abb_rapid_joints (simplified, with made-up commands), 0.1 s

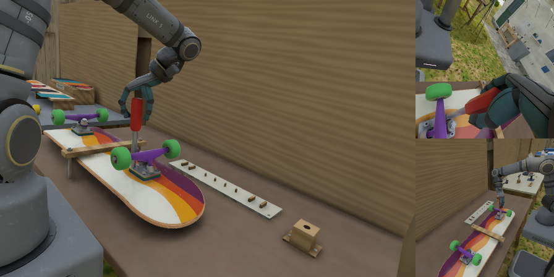R joints -46 16 -40 98 40 93 -131, 369 154 235, 1 -1 -100, -64 77 -1, 38, tips 13 14 105, 18 65 105, 3 65 105. Torso joints 585. Base. Camera 33 -398 377, 72 64 -28, 68 -72 14
MoveAbsJ [-46.4,15.8,-40.1,98.3,39.6,92.7,-130.9], v10, fine, tool0;
g_MoveTo 38.4;
Set_thumb [12.7,13.9,104.6];
Set_index [18.0,64.9,104.9];
Set_middle [2.9,64.8,105.0];
Set_torso [585.0];
Set_base [0.0,0.0,0.0];

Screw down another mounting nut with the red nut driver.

MoveAbsJ [-44.6,20.3,-37.4,92.9,36.7,99.7,-140.3], v300, fine, tool0;
g_MoveTo 39.2;
Set_thumb [12.8,13.7,104.6];
Set_index [18.0,65.0,104.9];
Set_middle [2.9,64.9,105.0];
Set_base [0.0,0.1,0.0];
